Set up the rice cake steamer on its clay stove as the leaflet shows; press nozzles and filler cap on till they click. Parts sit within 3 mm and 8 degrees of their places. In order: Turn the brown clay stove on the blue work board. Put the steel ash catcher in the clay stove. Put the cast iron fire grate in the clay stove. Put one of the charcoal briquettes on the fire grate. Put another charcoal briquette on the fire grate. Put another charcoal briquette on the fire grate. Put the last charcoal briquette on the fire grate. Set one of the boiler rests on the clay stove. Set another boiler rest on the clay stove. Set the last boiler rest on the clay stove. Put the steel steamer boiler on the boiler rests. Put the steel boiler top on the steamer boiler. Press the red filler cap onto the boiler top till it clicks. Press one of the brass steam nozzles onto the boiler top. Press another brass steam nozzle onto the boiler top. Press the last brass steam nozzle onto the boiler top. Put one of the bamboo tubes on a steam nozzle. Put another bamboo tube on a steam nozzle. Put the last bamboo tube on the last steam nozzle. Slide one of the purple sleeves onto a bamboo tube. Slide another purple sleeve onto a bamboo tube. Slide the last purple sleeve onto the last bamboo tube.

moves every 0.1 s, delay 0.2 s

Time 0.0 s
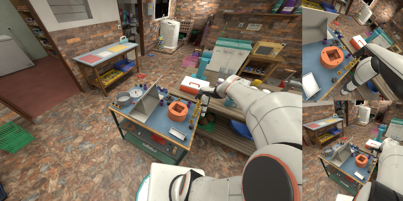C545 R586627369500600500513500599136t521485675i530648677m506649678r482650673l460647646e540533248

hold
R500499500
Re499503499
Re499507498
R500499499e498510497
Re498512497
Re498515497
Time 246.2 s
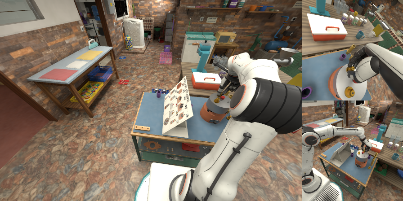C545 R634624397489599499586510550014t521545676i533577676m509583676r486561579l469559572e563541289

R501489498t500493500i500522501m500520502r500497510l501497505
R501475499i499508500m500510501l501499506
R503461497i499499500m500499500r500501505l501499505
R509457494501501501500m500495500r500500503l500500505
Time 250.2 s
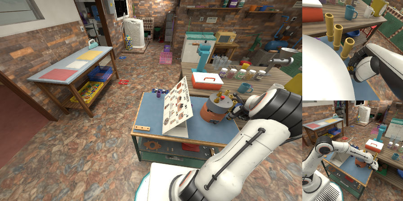C545 R667671377478597514591515538016t521547677i533582678m509587678r486557594l470556584e586552292

Rt501508498m500497499l501500498
Rt500501499i499498499m500499499r500500501l500500502
Rt500498500i500501500m500501500r500500503
Rt500498500m500502500l500500502
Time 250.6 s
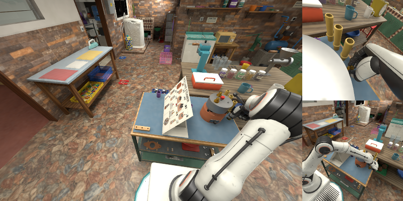C545 R667670376478597514591515538013t521550676i533583678m509585677r486557590l470556581e586552292

Rt500498500i500502500m500503500
Rt500497500i500503500m500503500
Rt500494500i500507500m500506500
Rt501489500i500512500m500511500l500500501
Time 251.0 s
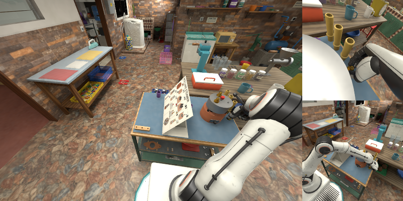C545 R667671376478597514591515538019t520546676i534585678m509588677r486557593l470556583e586552292

Ri500510500m500509500r500500501
Rm500504501
hold
hold
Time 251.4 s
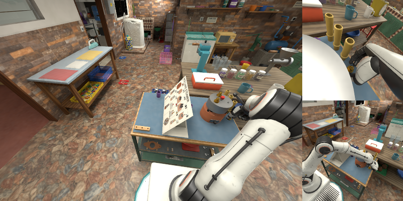C545 R667671376478597514591515538040t521536676i534597678m509597678r486557594l469556584e586552292

R499497499t500500501
R501488498
R504478496
R506473496m500501500
R505476496
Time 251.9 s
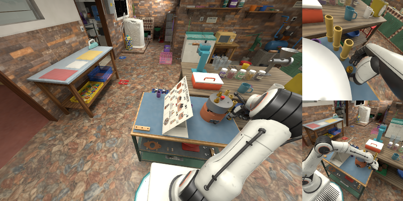C545 R668666376478597514591515538040t521536677i534597678m509597678r486557594l469556584e585551290

R503485497
R500495498
hold
hold
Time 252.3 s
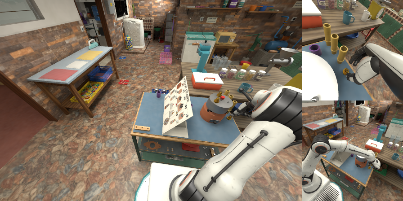C545 R670659375478597514591515538041t521536677i534597678m509598678r486557594l469556584e584549289

R497511501t500504500i500498500m500497500
R496522502500499500500t500506500i500496500m500495500
R494527503t500506500i500496500m500495500
R495521503t500505500i500496500m500495500
R496513501t500505500i500496500m500495500
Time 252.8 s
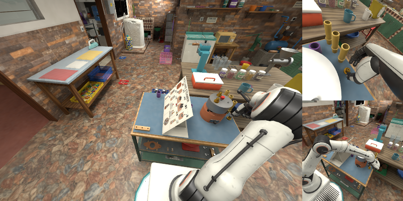C545 R669666376478597513591516539033t521540677i534594678m509594678r486557594l469556584e585551291

Rt500505500i500495500m500495500
Rt500505500i500495500m500495500
Rt500505500i500495500m500495500
Rt500500499i500495500m500500499
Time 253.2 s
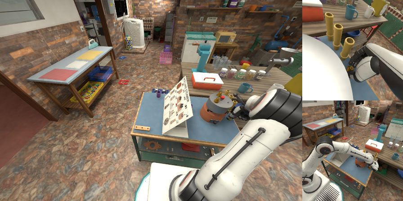C545 R668671376478597514591516539021t522546677i534589678m509588678r486557594l469556584e586552292

Ri500495500m500500499
Ri500495500
Ri500495500
Rt500503499i500499499m500499499
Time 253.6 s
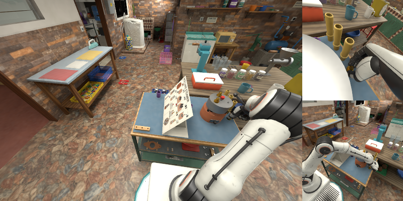C545 R668671376478597514591515539018t522546676i534583678m509588678r486557594l469556584e586552292

Rt501509498i499497499m500496499r500501497l501500498
Rt501511497i499497498m500496498r500500496l501501496
Ri499495498m500495498r500500496
Rt501511497i499494498m500494498r500500496l501501496
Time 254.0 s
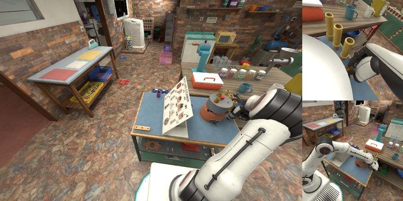C545 R668671376478597514591515539016t522548676i534581678m509588678r486557592l470556583e586552292

Rt501512497i498492497m500495498r500500496l501501497
R499498499t502512497r499501496l500501497
R501489498i498491497m500496499r499501496l500501497
R503478498r500501496l500501497
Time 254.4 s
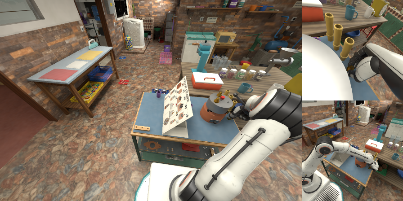C545 R668671376478597514591515539012t521550675i534582678m509584676r486557587l470557578e586552292

R504463498t503513496i498490497r500501496l500501497
R503455497t503511497l500501497
R501449498t503513496r499502498
R498449499500500500500t503515495i498489496m499495497
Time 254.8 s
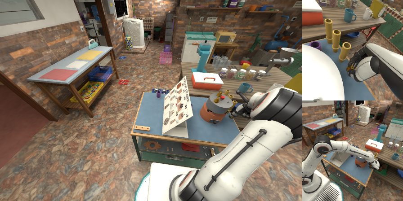C545 R669660376478597514591515538011t521550676i534582678m509584677r486558582l469559574e583548288

R494448500t503517495i498488496m499494497r500502499
R489449500t503518494i498487495m500493497r500502499
R483451501t503518494
R477455502i497486495m500493497
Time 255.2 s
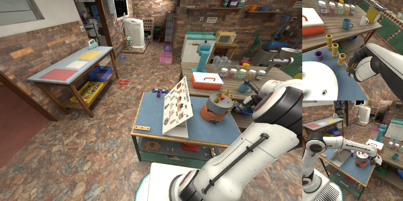C545 R668638376478597514591515538010t521551675i534582678m508583676r486560580l469559573e576543284

R469459503
R462464503
R458475503
R459485503
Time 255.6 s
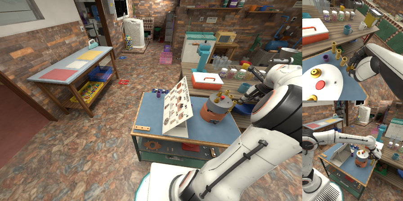C545 R657620377479597515591514538010t521551675i535581678m509583676r486561580l469559572e567538278

R470500502
R484512501
R494512500
hold
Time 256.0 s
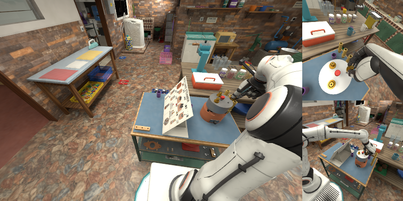C545 R643616378479597514591514538010t521551675i535581678m509583676r486561580l469559572e560536274

hold
R499500499t503511497i497490496m500496498
R498502499501500498500
R497503499502500496500
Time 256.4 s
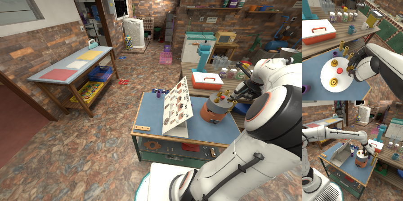C545 R642618378478597514591515538010t521551675i534581678m509583676r486561580l469559572e560536274

R496504498502500496500
R496504498501500496500
R497504499501500496500
R498504499
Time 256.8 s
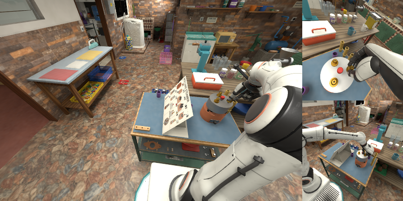C545 R641620378483597516592510539011t521550676i534581678m509583676r486561580l469559572e558535272

R499505499
R499506499t504512497
R499507499t504515495i498489496m500495498
R499508499t504517495i497488496m500494498
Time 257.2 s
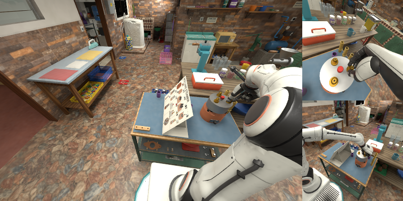C545 R641622378486598517592507539011t521550676i534581678m509583676r486561580l469559572e557535272

R499510499t503519494i497487496m499493498
R498511499i497486495
R498509499
R499509499i497487495
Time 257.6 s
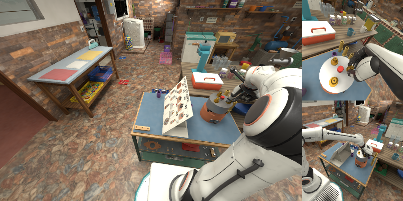C545 R641623378486598517592506539010t522550676i534581678m508582676r486561580l469559572e557535272

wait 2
R498507499
R498505499
R498502499
R498500499
hold
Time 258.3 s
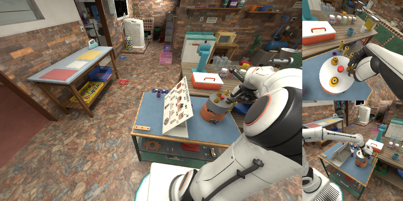C545 R641623378486598517592506539010t522550676i534581678m508582676r486561580l469559572e557535272

hold
hold
R499499499500501501500
hold
R499499499500501500500t502516495i497488496m500495498
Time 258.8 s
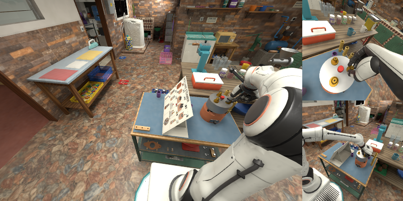C545 R640623377486598517592507538010t522550676i534581678m508582676r486561580l469559572e557535272

R498500499t502512497i498490497m501497499
hold
Rt502514496i498489496
Rt502516495i497488495m500495498
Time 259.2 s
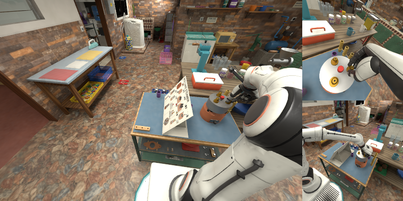C545 R640623377486598517593507537011t522550676i534581678m509583676r486561580l469559572e557535272

Rt502518494i497487495m500494497
Rt502515496i497490497m500495498
R499501500t501505499i499496499m500498499
Rt500499500i500501500m500501500
Rt500499500
Rt500498500i500502500m500502500
R500501499t500498500i500502500m500503501
Rt500495500i500507500m500507501r500499502l500499502
Ri500507500m500509502r500500505l500500504
R500498500m500510502r500497508l501497507
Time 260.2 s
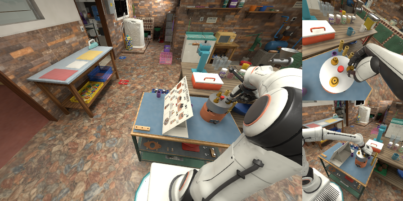C545 R640623377486598517593507537018t522546676i534586678m509585676r486561580l469559573e557535272

R500491500m500509503r500499504l500499504
R499483499m500504501r500496506l501497505
R499477499m500497500r500497505l501498504
R500477499l501498504
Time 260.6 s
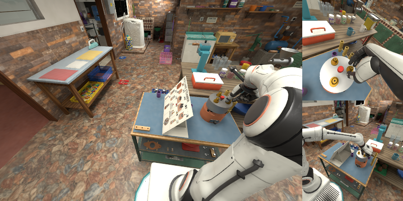C545 R640618377486598517593507537029t522543676i534591678m509595678r486557589l469556581e556535271

R500486499m500496500r500500503l501500503
Rr500501502
hold
hold
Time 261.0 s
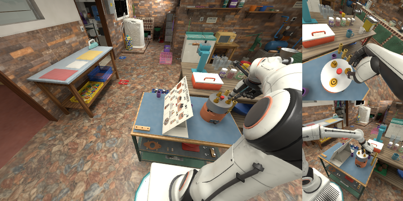C545 R640614377486598517593507537027t522543676i534591678m509591678r486556593l470555584e556534270

R501490503t500494500i499505500m500506500
R504482508500500499500t500489500i499511500m500511500
R512483519499500496500t500488500i500511500m500512500
R520490532498500494500
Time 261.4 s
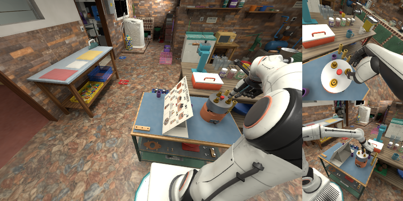C545 R641610379486598517593507537038t522537677i533596678m509597678r486557594l470555585e556535271

R523500540497500494500
R524508540498501493500
R524513541498501492500
R523515540499500492500
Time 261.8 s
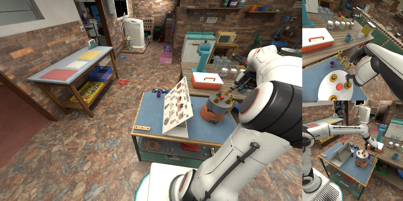C545 R653610396496599512593499536053t521530676i534603678m509604678r486557594l470555585e565540285

R523517538499500493500
R523519538499500493500
R523522537499500493500
R522525535499500493500
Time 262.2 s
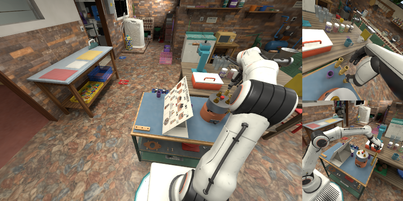C545 R662617411504600508593493537053t521529676i534603678m509604678r486557594l470555585e574552302

R520528530500500493500
R518531526500500494500
R512527516
R507521508
